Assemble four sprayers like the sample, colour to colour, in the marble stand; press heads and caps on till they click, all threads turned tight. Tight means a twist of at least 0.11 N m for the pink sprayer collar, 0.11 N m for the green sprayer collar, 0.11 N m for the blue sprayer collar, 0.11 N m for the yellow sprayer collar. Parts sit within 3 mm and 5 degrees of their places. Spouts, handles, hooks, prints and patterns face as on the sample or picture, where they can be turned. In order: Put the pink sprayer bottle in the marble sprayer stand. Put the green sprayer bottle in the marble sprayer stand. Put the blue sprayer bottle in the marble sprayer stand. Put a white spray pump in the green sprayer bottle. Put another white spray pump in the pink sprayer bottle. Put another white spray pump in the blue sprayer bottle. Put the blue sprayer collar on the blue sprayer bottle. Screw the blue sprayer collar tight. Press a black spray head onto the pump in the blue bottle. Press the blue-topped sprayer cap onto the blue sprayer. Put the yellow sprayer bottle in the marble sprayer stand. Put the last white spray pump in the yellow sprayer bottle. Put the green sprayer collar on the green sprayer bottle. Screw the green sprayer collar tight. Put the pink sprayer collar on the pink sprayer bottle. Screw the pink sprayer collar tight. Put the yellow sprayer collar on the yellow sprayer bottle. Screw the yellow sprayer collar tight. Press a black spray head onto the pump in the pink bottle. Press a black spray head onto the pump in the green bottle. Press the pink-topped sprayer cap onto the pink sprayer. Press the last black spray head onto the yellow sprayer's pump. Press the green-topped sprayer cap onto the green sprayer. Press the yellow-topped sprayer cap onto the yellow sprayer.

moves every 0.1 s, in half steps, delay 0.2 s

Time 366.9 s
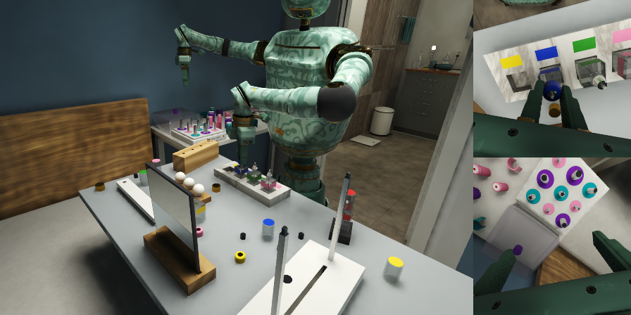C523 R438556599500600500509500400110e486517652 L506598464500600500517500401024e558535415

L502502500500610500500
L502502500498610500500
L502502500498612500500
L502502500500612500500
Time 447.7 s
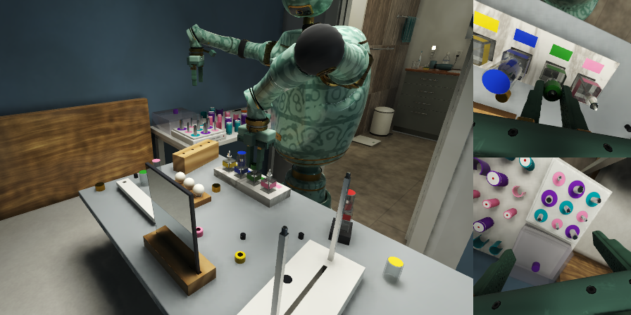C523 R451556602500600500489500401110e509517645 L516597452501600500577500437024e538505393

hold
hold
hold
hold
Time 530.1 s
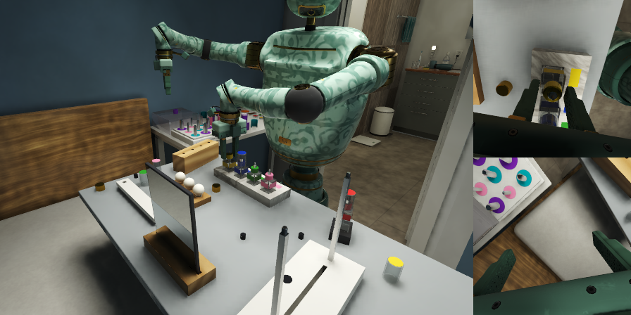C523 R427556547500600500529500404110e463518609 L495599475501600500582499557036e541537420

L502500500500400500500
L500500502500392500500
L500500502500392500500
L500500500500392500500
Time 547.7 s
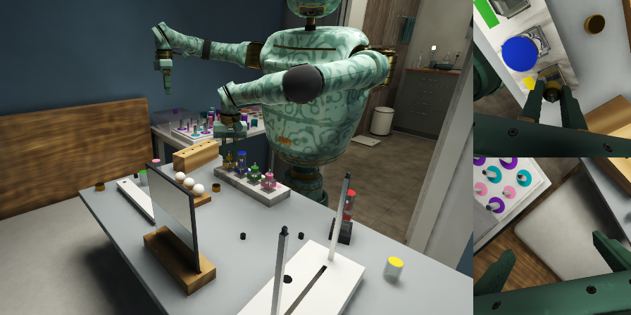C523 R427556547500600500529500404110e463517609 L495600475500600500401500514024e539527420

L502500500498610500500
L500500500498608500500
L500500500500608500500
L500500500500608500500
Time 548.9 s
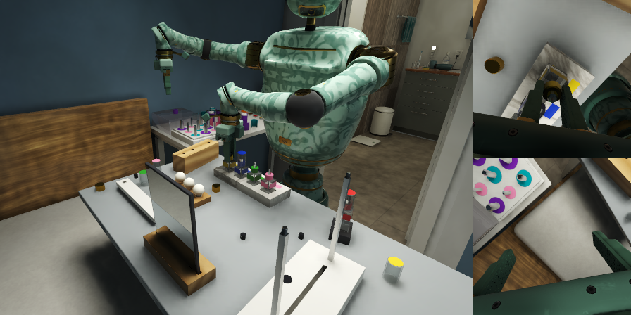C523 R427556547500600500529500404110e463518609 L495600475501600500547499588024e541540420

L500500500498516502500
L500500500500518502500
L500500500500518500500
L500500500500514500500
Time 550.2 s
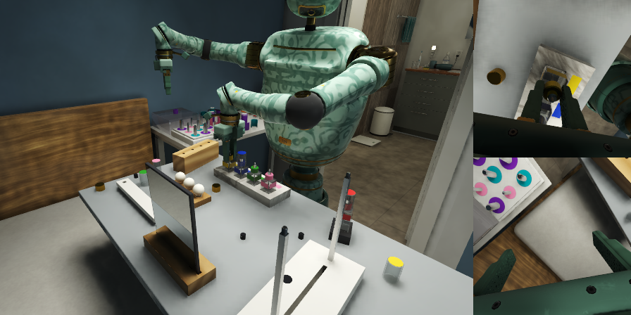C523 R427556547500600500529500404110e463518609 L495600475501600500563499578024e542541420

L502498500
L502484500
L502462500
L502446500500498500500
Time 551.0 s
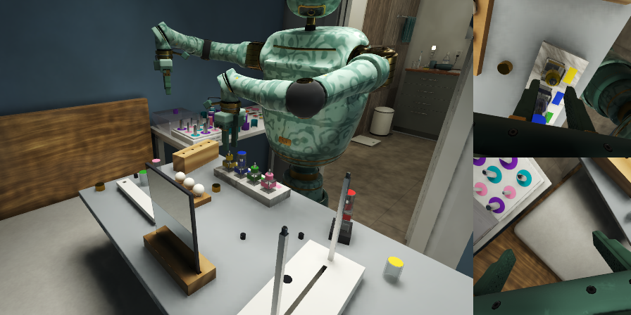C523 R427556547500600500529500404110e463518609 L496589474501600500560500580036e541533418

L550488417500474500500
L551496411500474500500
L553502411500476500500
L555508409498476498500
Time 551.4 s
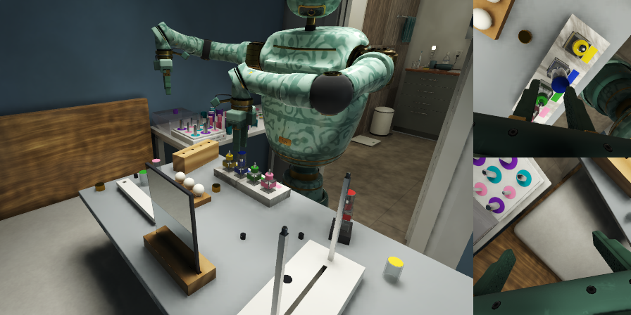C523 R427556547500600500529500404110e463518609 L505584458500600500545500590036e551528406

L555510409498476498500
L553514411500476498500
L553516411500478500500
L553518409500478500500
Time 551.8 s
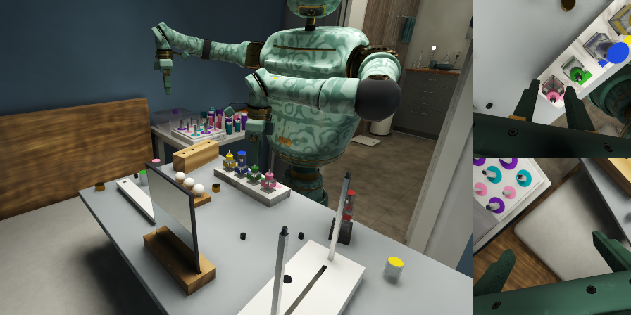C523 R427556547500600500529500404110e463518609 L517586439500600500527500596036e571527394

L553520411500478500500
L551522413498476500500
L551526413498476498500
L550530415500476498500
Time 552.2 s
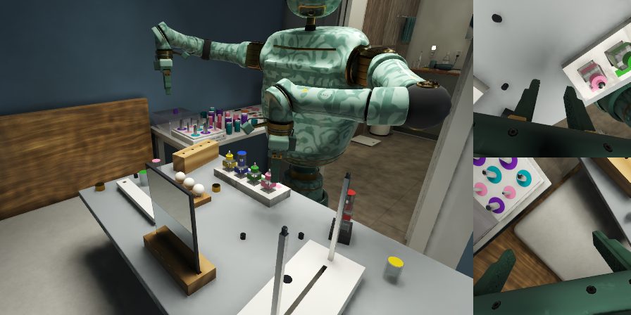C523 R427556547500600500529500404110e463518609 L529590419499600500510500599036e592530389

L550536417500476500500
L544542428498476500500
L535548444498478500500
L522546463498482500500
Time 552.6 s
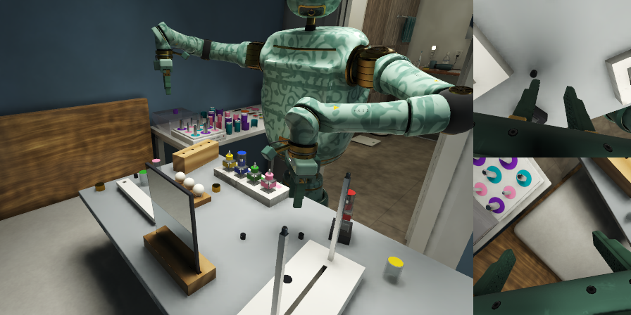C523 R427556547500600500529500404110e463518609 L541599399500600500489500599036e611532389

L509534483
L502520498500498500500
hold
hold
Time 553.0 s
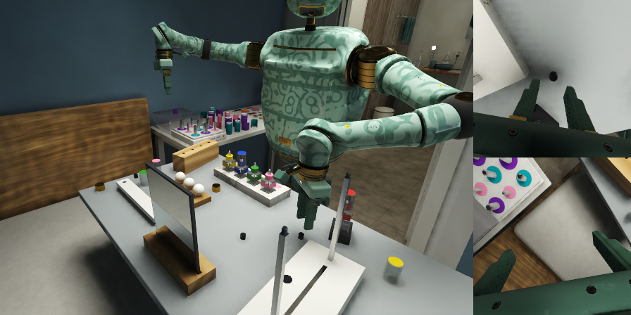C523 R427556547500600500529500404110e463518609 L544607394500600500481500598036e614535390

hold
hold
L496518500500500502496
L496538500
L498542500
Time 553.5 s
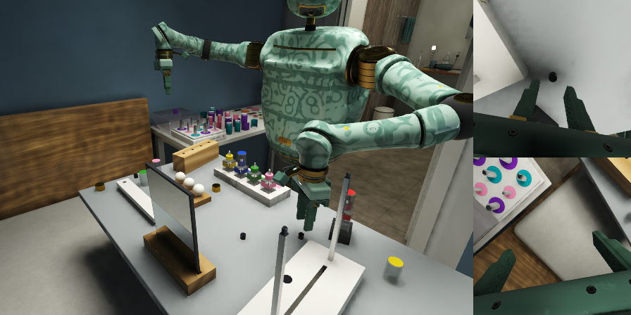C523 R427556547500600500529500404110e463518609 L544607394500600500481500598036e614535390

L500534500
L500524500
L500514500
hold
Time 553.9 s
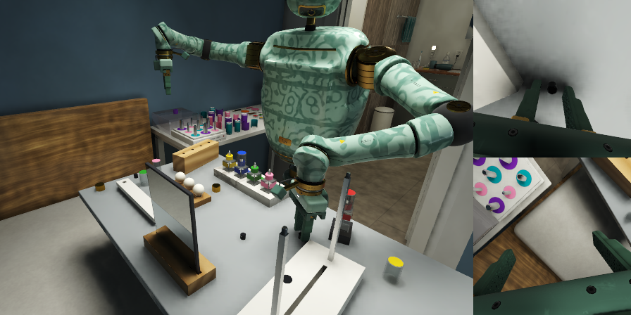C523 R427556547500600500529500404110e463518609 L543616394500600500481500598032e612539391

hold
hold
L500500500500498500468
hold
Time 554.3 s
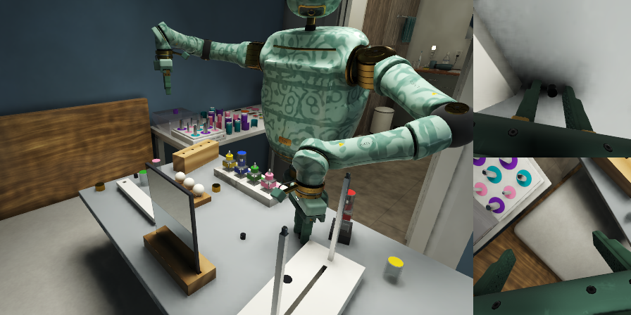C523 R427556547500600500529500404110e463518609 L543617394499600500481500598032e612540391

hold
hold
L502486502
L502460502
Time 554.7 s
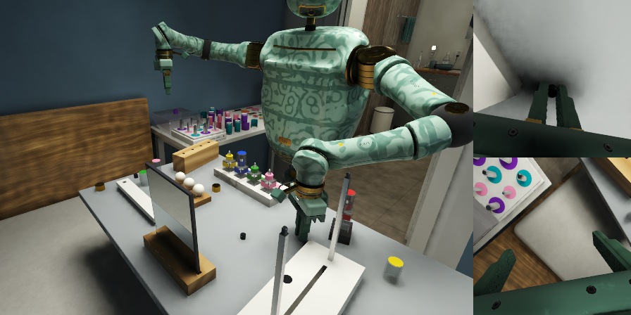C523 R427556547500600500529500404110e463518609 L543617394499600500480500598013e612540391

L500444502500486500500
L498444506500458500500
L495454514500436500500
L493462520500428500500
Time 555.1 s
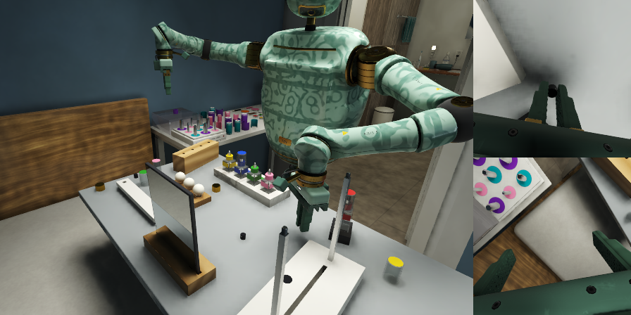C523 R427556547500600500529500404110e463518609 L543609394499600500472500596013e613537390

L493468524502428500500
L491470526502426500500
L492474528502426500500
L490476531500426500500
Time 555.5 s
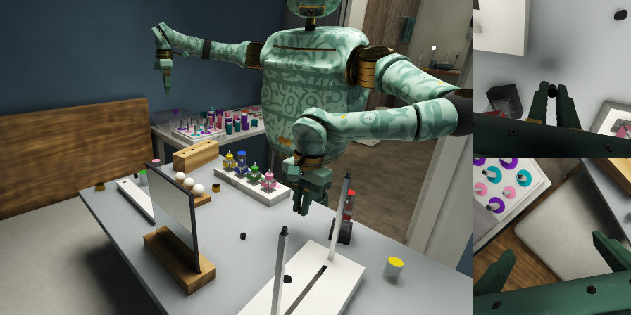C523 R427556547500600500529500404110e463518609 L541600399499600500426500568013e613533389

L490478531500426500500e480480495
L490480533502428500500
L490480533502428500500
L490480533500426500500
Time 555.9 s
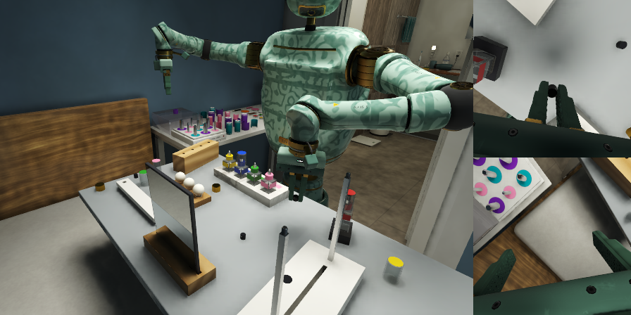C523 R427556547500600500529500404110e463518609 L539595406500600500401500511013e608528388

L488484533502426500500
L488484535502426502500
L488484535500426500500
L490484535500426500500
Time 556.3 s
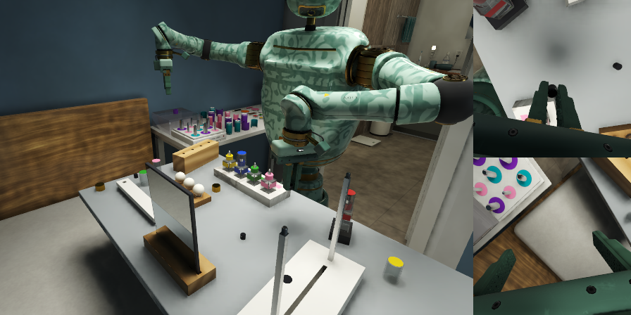C523 R427556547500600500529500404110e463518609 L536591414499600500410499456013e603525388

L490486535502428500500
L488488533502428502500
L488490533500426502500
L490488535502426500500
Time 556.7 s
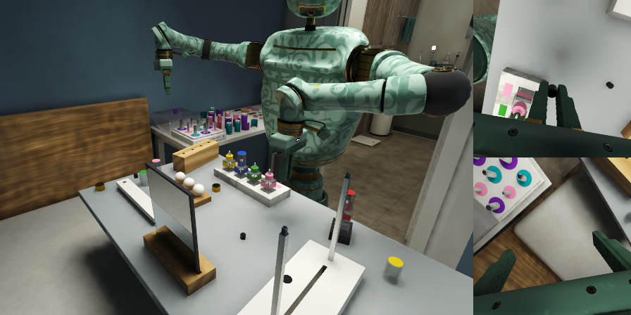C523 R427556547500600500529500404110e463518609 L534588420500600500441500419013e598522388

L490490533502428500500
L490492533500428500500
L490492533502426500500
L490492533502426502500
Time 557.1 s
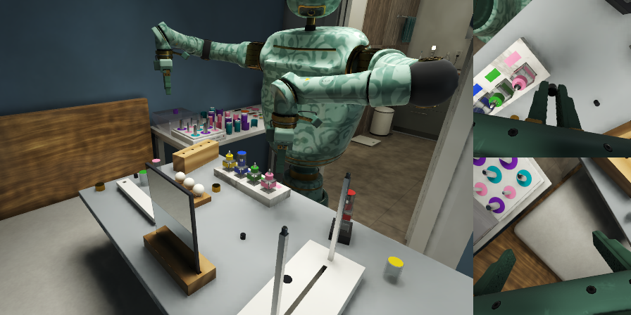C523 R427556547500600500529500404110e463518609 L531586427500600499493499400013e591518388

L490496531500426502500
L490498529500426500500
L492500528502426500500
L491502526502428502500
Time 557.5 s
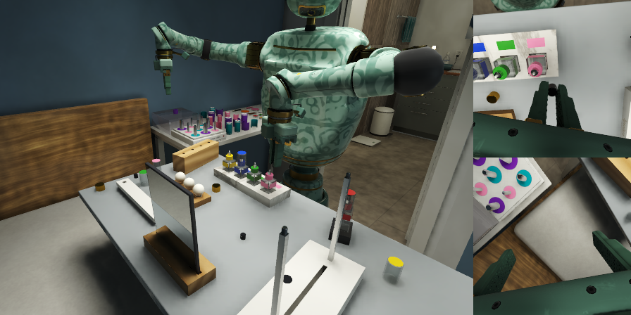C523 R427556547500600500529500404110e463518609 L529585434500600499548500412013e584513390

L493504522500428502500
L495508518500430500500
L495512512502444500500
L498516506502466500500
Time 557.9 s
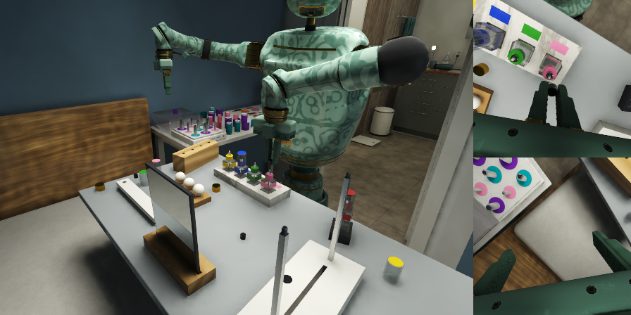C523 R427556547500600500529500404110e463518609 L527586440500600499590500457013e576509393

L502512502500482500500
L502504500
hold
hold
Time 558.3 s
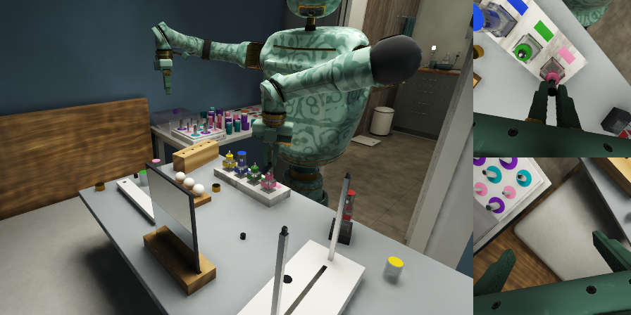C523 R427556547500600500529500404110e463518609 L526589441500600500596500473013e574509393

L502504500502504500500
L502510500502506500500
L500512500
L500510502500502500500
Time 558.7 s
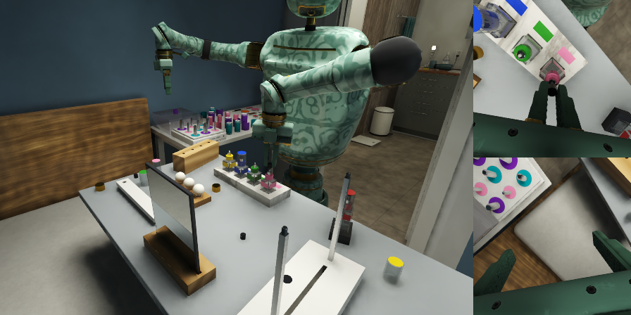C523 R427556547500600500529500404110e463518609 L526590441500600501596500471013e575509393

L502508502
L502506500
L502508500
hold
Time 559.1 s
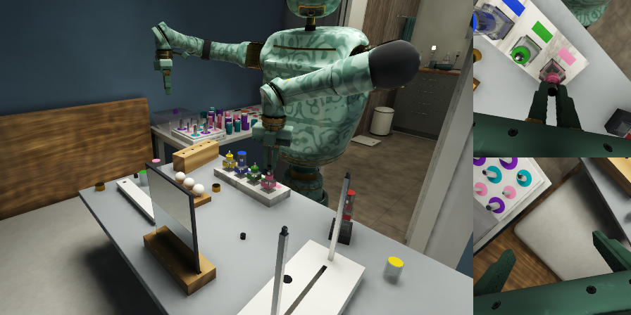C523 R427556547500600500529500404110e463518609 L526592441500600501595500470013e574511393

hold
L500512500
L500516500
L502518500
L502522500
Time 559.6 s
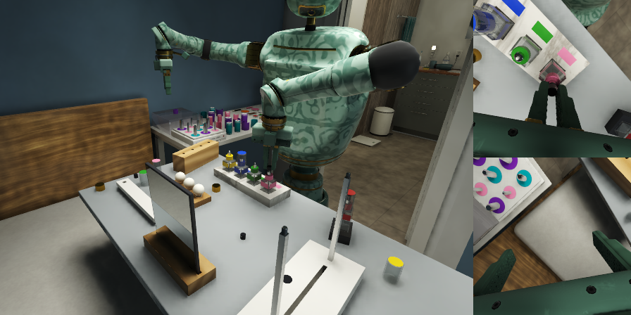C523 R427556547500600500529500404110e463518609 L526592441500600500595500470013e574512393

hold
L502514498
L502508498
L502502500
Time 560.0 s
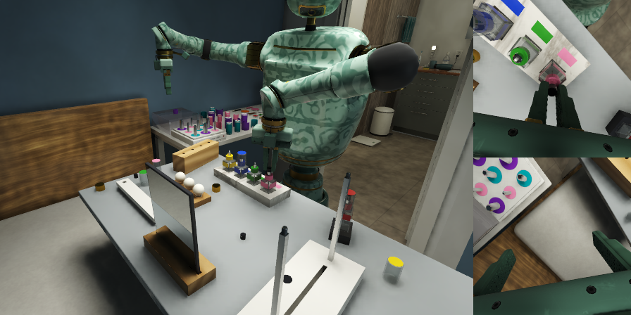C523 R428556547500600500529500404110e463518608 L526593441500600500595500470013e574512393

hold
L500502500
hold
hold
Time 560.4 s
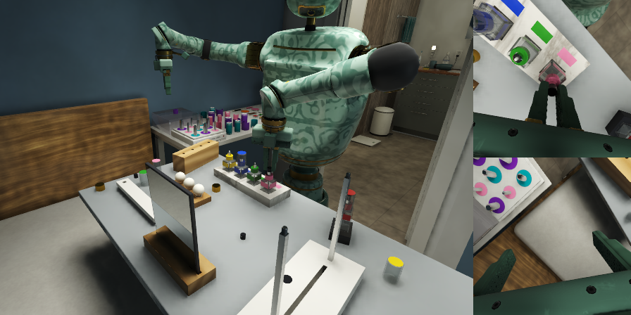C523 R427556547500600500529500404110e463518609 L526593441500600501595500470013e574512393

L502502500500500500515
hold
hold
hold
L500494500
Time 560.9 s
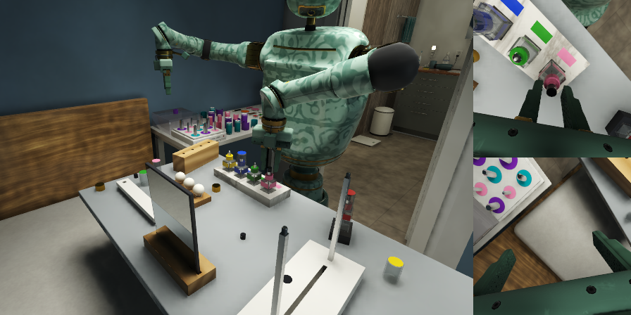C523 R427556547500600500529500404110e463518609 L527593441500600501595500470028e574512393

L500476500500502500500
L500460498500508500500
L498464492500528500500
L495478484500550500500
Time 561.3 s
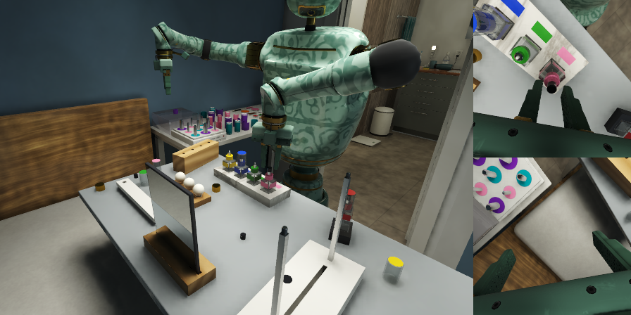C523 R427556547500600500529500404110e463518609 L526589441500600501594500467028e575509393

L489488475500562500500
L486496467500568500500
L484502461500570500500
L484506459498570500500
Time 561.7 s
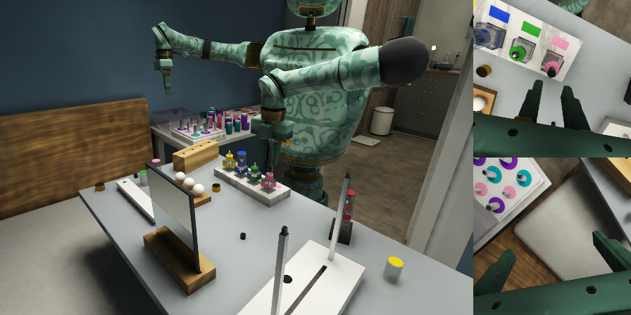C523 R427556547500600500529500404110e463518609 L524585436500600501576500435028e577509392

L484508457498568500500
L482510455500570500500
L482512455500570502500
L482512455498570502500
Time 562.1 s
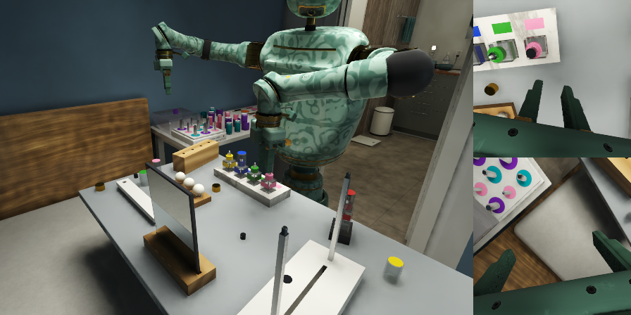C523 R427556547500600500529500404110e463518609 L521587427501600501532500405028e580514391

L481514453498570500500
L479516453498570500500
L479518453500570502500
L482518455500570502500
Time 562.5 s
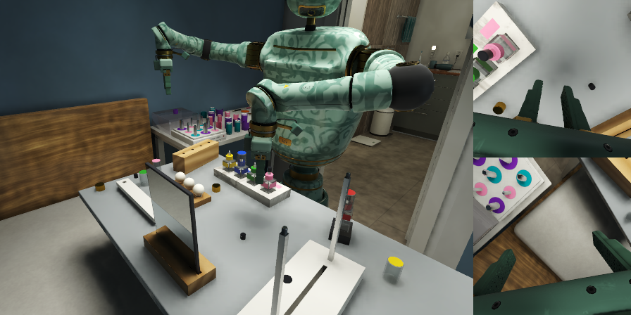C523 R427556547500600500529500404110e463518609 L516590417501600501479501402028e582521390

L484520455498570500500
L482520455498570500500
L482522457498570502500
L482524457498570502500
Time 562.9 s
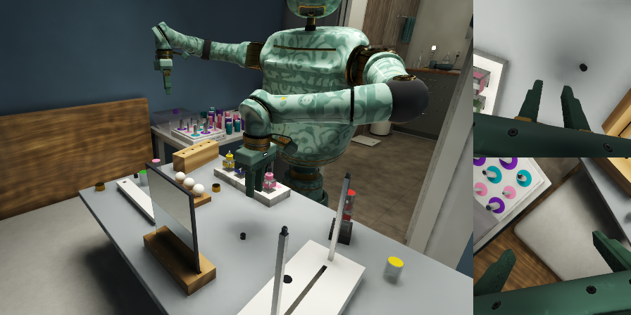C523 R427556547500600500529500404110e463518609 L512594406501600501432501427028e582527390

L484524459498570500500
L484526463498570500500
L486528469498570502500
L491528476498564502500
